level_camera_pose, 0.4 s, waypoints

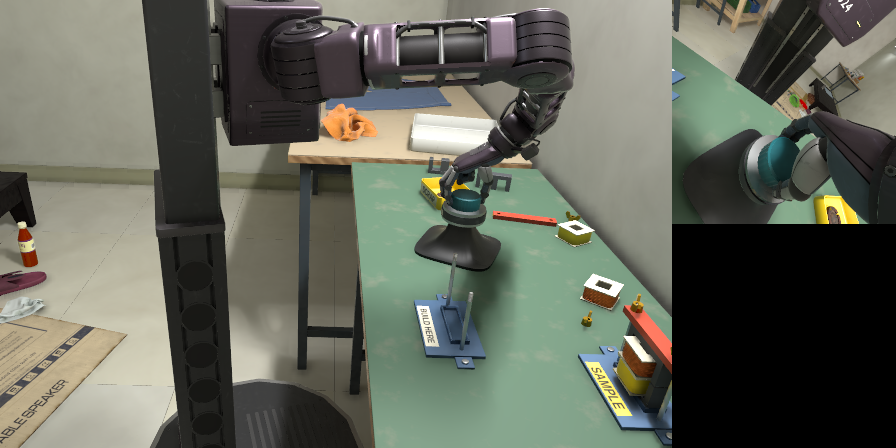R 267 431 992, 0 100 1, -98 0 20, 47, tips -1 9 103, 21 67 105, 6 70 105, -8 36 47, -18 35 43. Base. Camera 1338, 2 44 90, 100 -4 0
R567608498500600501402500520047t500500500i500500500m500500500r500500500l500500500 B500500500

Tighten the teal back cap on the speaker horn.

R567610498500600500407500536031t517547484i496477495m498476493
